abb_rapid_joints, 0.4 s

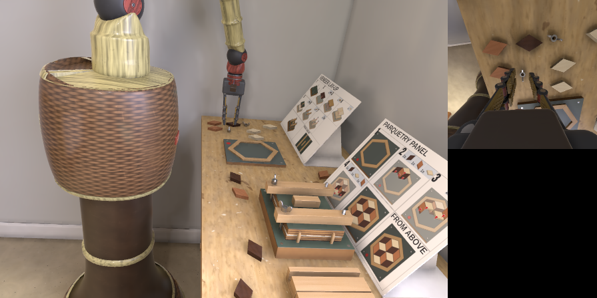R joints -50 28 52 78 0 22 -40, 376 411 57, 0 1 -100, 100 0 0, 32. Torso joints 395. Base. Camera 326 -933 556, 3 90 -43, 99 2 10
MoveAbsJ [-49.9,27.9,51.9,77.6,0.0,21.9,-40.0], vmax, fine, tool0;
g_MoveTo 31.8;
Set_torso [395.3];
Set_base [0.0,0.0,0.0];

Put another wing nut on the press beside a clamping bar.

MoveAbsJ [-49.5,30.9,52.6,76.0,0.0,19.9,-40.5], vmax, fine, tool0;
